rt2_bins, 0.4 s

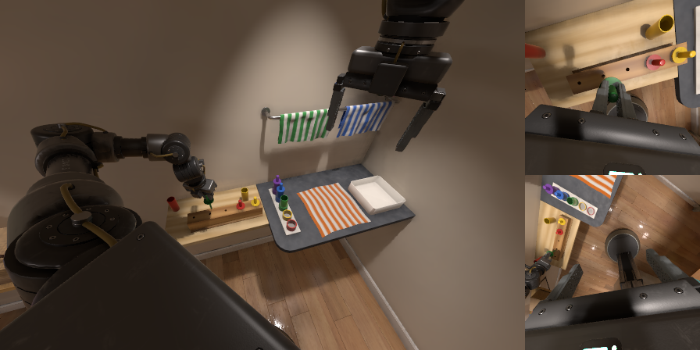R 453 56 618, 0 0 -100, 0 -100 0, 110. L 380 511 197, 23 9 -97, 37 -93 0, 15. Base. Head 35 44. Camera 117 48 780, 60 41 -69, 57 -82 0

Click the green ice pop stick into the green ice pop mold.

0 128 128 128 128 128 128 0 159 85 130 128 128 128 255 128 128 128 128 128
